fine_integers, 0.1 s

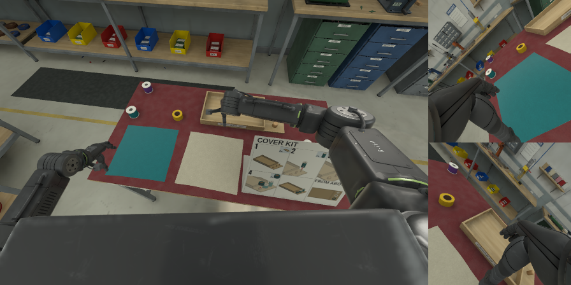R 566 -54 204, 0 0 -100, 100 0 0, 81, tips 13 -10 103, 18 89 104, 3 90 105, -11 90 102, -24 88 86. L 390 424 156, 0 0 -100, -100 0 0, 81, tips 13 10 103, 18 -89 104, 3 -89 105, -11 -90 102, -24 -88 86. Base. Head -1 61. Camera 119 -1 762, 48 -1 -87, -2 -100 0
56610,-5438,20427,-22215,-22204,41,8060,1252,-1034,10329,1775,8898,10428,330,8962,10528,-1056,8989,10218,-2367,8784,8577,39029,42386,15647,22199,-22200,-12,8060,1262,1030,10331,1775,-8899,10427,333,-8949,10526,-1057,-9014,10208,-2365,-8787,8574,0,0,0,-208,10627

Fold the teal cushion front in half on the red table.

56576,-5362,20453,-22220,-22210,26,8060,1252,-1034,10330,1776,8898,10428,329,8961,10529,-1056,8989,10218,-2367,8783,8577,38992,42453,15624,22205,-22207,-1,8060,1262,1030,10331,1775,-8899,10427,333,-8948,10526,-1057,-9014,10209,-2365,-8787,8574,-1280,5452,-340,-207,10627
